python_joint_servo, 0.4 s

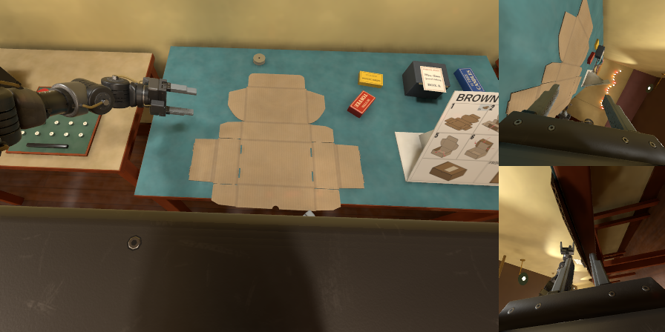R joints -1 34 -95 72 69 29 -45, 272 -175 1, 77 63 0, 0 0 -100, 30. L joints 61 40 -105 62 2 53 -29, 587 201 139, 12 -94 -31, 12 -29 95, 81. Torso joints 874. Base. Camera 109 2 746, 40 1 -92, 3 -100 0
right.servo_j([-0.016, 0.593, -1.654, 1.252, 1.204, 0.513, -0.779])
right.gripper.move(0.030)
left.servo_j([1.064, 0.692, -1.834, 1.074, 0.039, 0.918, -0.507])
left.gripper.move(0.081)
torso.move(0.874)
base.move(0.000, 0.000, 0.000)

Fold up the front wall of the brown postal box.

right.servo_j([0.033, 0.564, -1.651, 1.263, 1.151, 0.467, -0.801])
right.gripper.move(0.026)
